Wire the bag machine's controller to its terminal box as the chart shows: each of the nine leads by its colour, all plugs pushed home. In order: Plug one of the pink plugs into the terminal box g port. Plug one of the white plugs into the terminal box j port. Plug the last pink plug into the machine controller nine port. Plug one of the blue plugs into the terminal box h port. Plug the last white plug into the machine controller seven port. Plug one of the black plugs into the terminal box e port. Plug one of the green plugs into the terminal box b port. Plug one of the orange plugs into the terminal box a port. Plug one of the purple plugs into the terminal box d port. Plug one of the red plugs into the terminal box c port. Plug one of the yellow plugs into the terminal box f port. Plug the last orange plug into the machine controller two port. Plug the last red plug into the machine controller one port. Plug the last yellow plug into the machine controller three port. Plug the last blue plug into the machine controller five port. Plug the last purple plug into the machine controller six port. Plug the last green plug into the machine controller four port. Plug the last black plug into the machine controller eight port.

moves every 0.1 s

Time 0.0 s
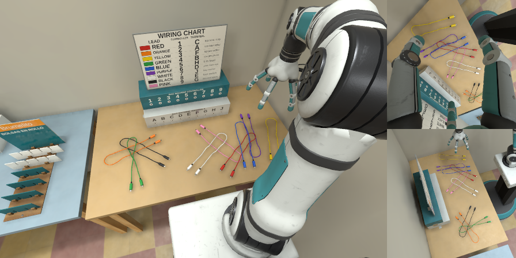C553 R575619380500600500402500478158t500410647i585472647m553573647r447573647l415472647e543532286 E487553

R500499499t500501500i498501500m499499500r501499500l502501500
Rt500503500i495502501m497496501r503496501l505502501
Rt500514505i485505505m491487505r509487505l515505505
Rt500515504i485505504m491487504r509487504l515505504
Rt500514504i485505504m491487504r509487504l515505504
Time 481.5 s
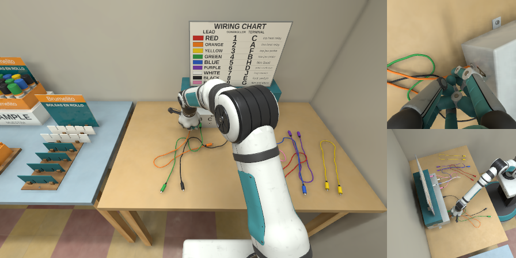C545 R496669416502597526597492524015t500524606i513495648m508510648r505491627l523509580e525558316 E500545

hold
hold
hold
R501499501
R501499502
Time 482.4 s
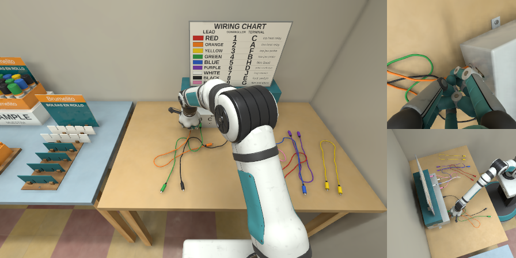C545 R496669418502597525597492524015t500524606i510495646m505511646r505491627l523509580e525559317 E500545

Ri503505499m504498499
Rt500504493i506507501m508497500
Rt500504494i508508503m510496502
hold
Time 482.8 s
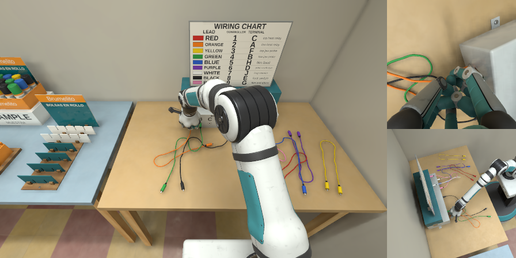C545 R496669418502597525597492524015t500524607i509495645m505511645r505491626l523509580e525559318 E500545

hold
hold
hold
R501498503
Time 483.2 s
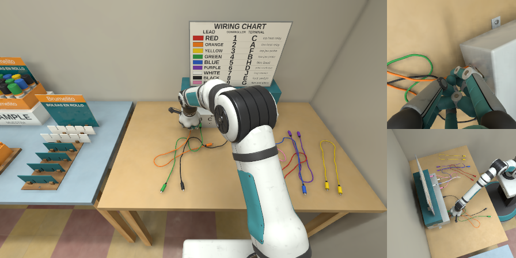C545 R496669418502597525597492524015t500524606i511495646m506511647r505491627l523509580e525559318 E500545

hold
hold
Rt500504493i502503501m503498500
Ri503505501m504497500
Rt500504492i504506502m505496500
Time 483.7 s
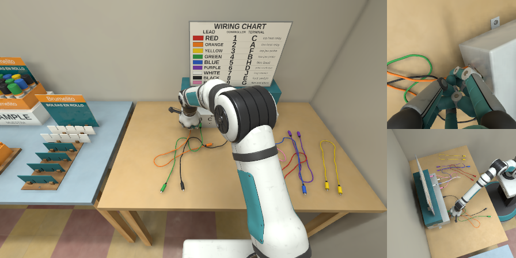C545 R496669418502597525597492524015t500524606i509494646m505511646r505491627l523509580e525560318 E500545

Ri507508502m508496501
Ri509509503m510495501
Rt500504493i510508503m510496501
hold
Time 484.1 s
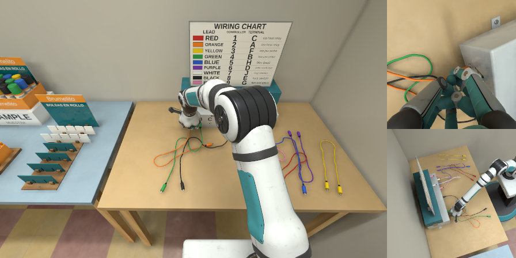C545 R496669418502597525597492524015t500524607i510495647m506511647r505491627l523509580e525560318 E500545

hold
Rt500504493i506498500m504505500
Rt500503492
hold
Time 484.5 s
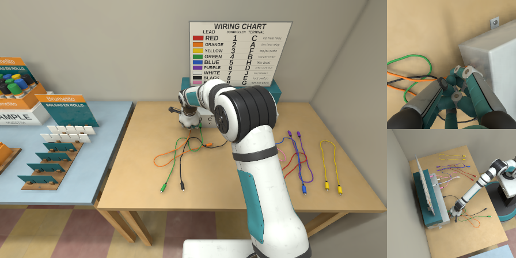C545 R496669418501597525597492524017t500524606i512492645m506513646r505491627l523509580e525560318 E500545

Rt500504493i507500500m505505500
Ri507500500m505505500
Rt500504494i507499500m505506501
Ri508498501
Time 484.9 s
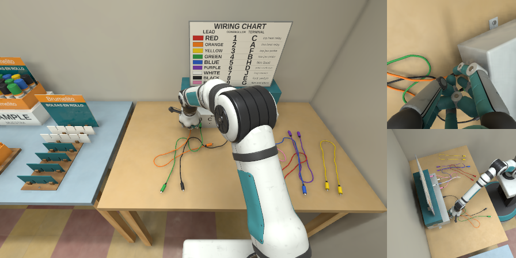C545 R496669418502597526597492524022t500524608i520492646m512519646r505491626l523509580e525560317 E500545

Rm503503501
hold
Ri502500500m502501500
Ri501501500
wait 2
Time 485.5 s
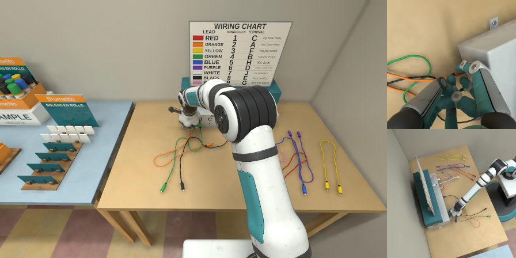C545 R496669418502597526597492524025t500524606i525492647m515521647r505491627l523509580e525560317 E500545

R501499493502497500500
R502500488503495500500
R501503489504496500500t500504493
R501506494504499500500
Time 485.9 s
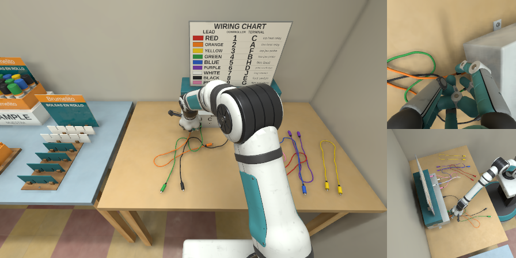C545 R496670415500595531595491528025t500524608i525492647m515522647r505491626l523509580e526557315 E500545

R501506499503500500500
R501503503
hold
R501499501
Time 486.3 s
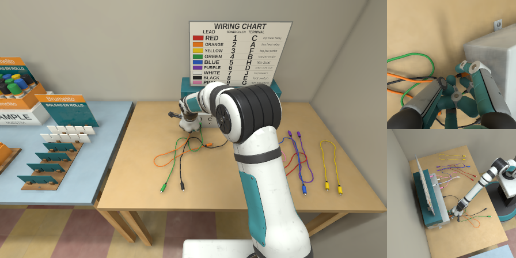C545 R496672416500595532595490528025t500524607i525492647m515522647r505491627l523509580e525557315 E500545

hold
R501499499t500504493
hold
Rt500504493
Rt500504493i494502500m496495500
hold
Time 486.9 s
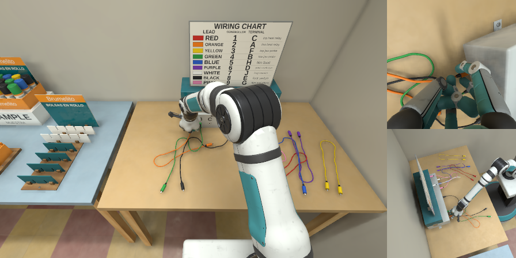C545 R496672416500595532595490528024t500524608i523493647m514520647r505491626l523509580e525557315 E500545

Ri494502500m496495500
Ri494502500m496494500
Ri494502500m497494500
Ri494503500m498493500
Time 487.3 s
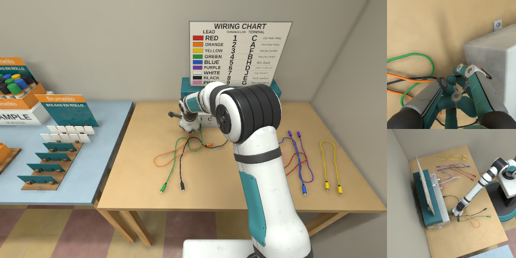C545 R496672416500595532595490528019t500524607i517494647m510514648r505491627l523509580e525557315 E500545

Rt500504493i494503500m498493499
Ri494503499m498493499
Rt500504493i494503499m498493499
Ri494504499
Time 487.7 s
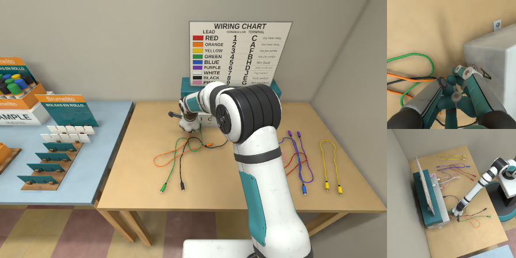C545 R496672416500595532595490528017t500524608i515494649m509512649r505491626l523509580e525557315 E500545

Ri495505499m498493499
Ri494506499m498491497
Ri493507497m498491497
R501498500
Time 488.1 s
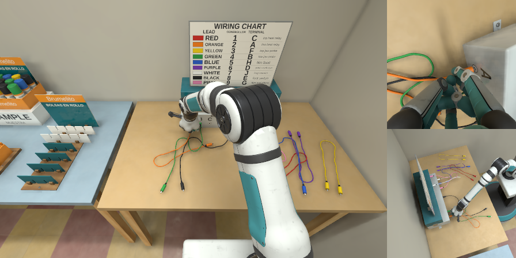C545 R496672416500595532595490528017t500524606i514495651m508512650r505491627l523509580e525557315 E500545

R501496503
R502494506
R502494508
R501494509i498508498m503493498
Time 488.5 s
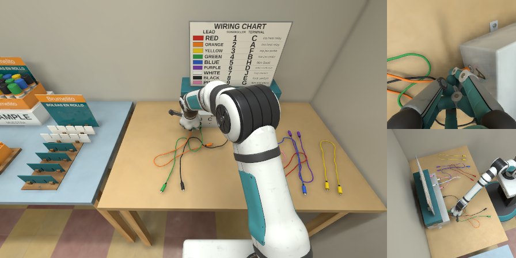C545 R497671419501595532595490528014t500524607i507493648m501510648r505491627l523509580e526558316 E500545

R501494511i501508499m506495499
R501495510i501509499m506494499
R501497508
Rt500503492
